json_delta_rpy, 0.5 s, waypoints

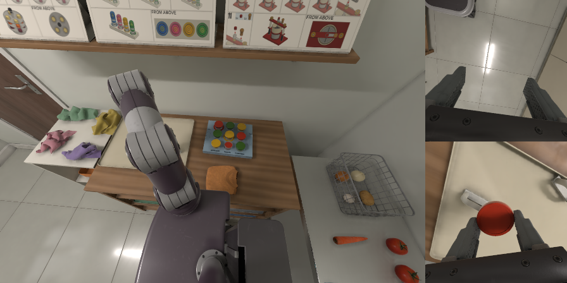R 248 -492 126, 4 -4 -100, 82 57 1, 56. L 322 432 191, 0 0 -100, 0 100 0, 94. Base. Head -86 57. Camera -54 -70 839, 4 -54 -84, -100 -7 0

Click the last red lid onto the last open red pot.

{"right": {"position": {"x": -203.1, "y": -34.3, "z": 0.8}, "rotation": {"roll": -2.9, "pitch": -1.2, "yaw": -15.5}, "grip": 0.47}, "left": {"position": {"x": -0.4, "y": -0.1, "z": 0.2}}, "base": {"forward": 0.1, "left": 0.0, "turn_left": 0.0}, "head": {"pan": 0.1, "tilt": 0.0}}
